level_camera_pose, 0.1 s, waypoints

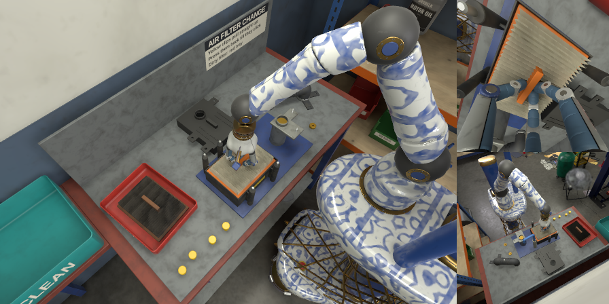R 46 785 470, -1 100 3, -74 -2 67, 9, tips 0 -20 146, 7 6 146, -7 6 146. Base. Camera 1725, 1 85 53, 100 -1 0
R512696368499600503426498567009t500500500i500500500m500500500 B500500500

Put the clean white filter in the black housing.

R512696368499600503426498567039t500484500i517509501m485508501 B500499500
